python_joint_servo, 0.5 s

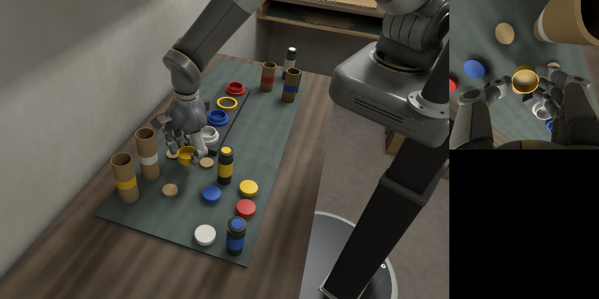R joints -76 54 -33 104 37 42 15, 409 404 84, 1 0 -100, 98 -22 1, 51, tips 0 -36 175, 30 30 177, 0 39 178, -30 30 177. Torso joints 912. Base. Camera -109 875 720, 47 -58 -67, -75 -67 5
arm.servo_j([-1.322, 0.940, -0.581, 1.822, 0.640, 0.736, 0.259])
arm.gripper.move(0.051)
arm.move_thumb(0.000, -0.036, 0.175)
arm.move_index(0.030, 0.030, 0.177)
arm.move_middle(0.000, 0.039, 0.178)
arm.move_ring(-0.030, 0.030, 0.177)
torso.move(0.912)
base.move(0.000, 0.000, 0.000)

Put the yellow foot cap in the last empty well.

arm.servo_j([-1.151, 0.795, -0.598, 1.986, 0.608, 0.693, 0.003])
arm.gripper.move(0.037)
arm.move_thumb(0.000, -0.030, 0.174)
arm.move_middle(0.000, 0.029, 0.177)
